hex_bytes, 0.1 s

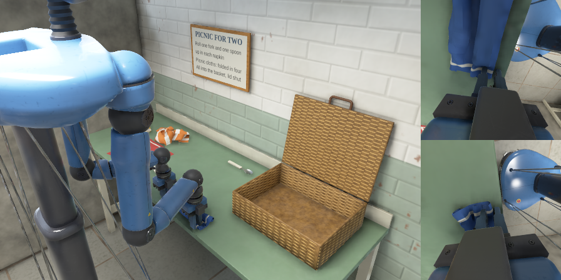R -86 932 1025, 0 100 0, -76 0 -65, 18. L -228 932 1203, 0 100 0, -75 0 -66, 18. Base. Camera 1772, -1 47 88, 100 3 0

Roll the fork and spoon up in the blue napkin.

800800808800800800CF8800800807800800800CFA800800800
